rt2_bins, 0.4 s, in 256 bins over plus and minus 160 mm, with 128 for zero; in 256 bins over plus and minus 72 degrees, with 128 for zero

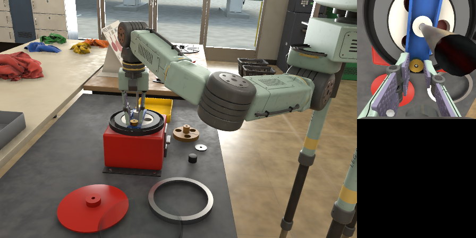R 712 -21 175, 0 0 -100, -99 -13 0, 23. Base. Camera 568 794 554, 1 -91 -42, -100 -4 6

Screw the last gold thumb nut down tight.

0 128 127 128 128 128 140 185 128 128 128
